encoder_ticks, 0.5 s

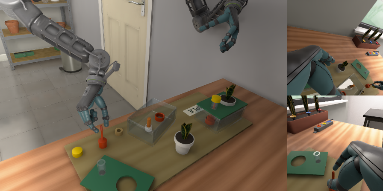R joints 8 67 -50 110 -2 -67 151, 462 -425 98, 51 13 -85, 25 -97 0, 13, tips 15 27 124, 15 66 126, 7 43 74, -10 40 66. L joints 19 22 -22 116 54 -75 57, 485 25 338, -25 -79 -57, -96 11 27, 96, tips 15 12 123, 21 -106 124, 4 -106 125, -13 -107 122. Torso joints 558. Camera 942 -614 541, -68 50 -54, 57 82 4
2136,2810,1475,3295,2020,1291,3771,13,15,27,124,15,66,126,7,43,74,-10,40,66,2265,2298,1800,3370,2666,1193,2701,96,15,12,123,21,-106,124,4,-106,125,-13,-107,122,558

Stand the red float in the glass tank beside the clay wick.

2135,2809,1475,3293,2018,1293,3772,4,15,33,124,16,58,126,7,43,74,-10,41,66,2264,2298,1800,3370,2666,1193,2701,96,15,12,123,21,-106,124,4,-106,125,-13,-107,122,558
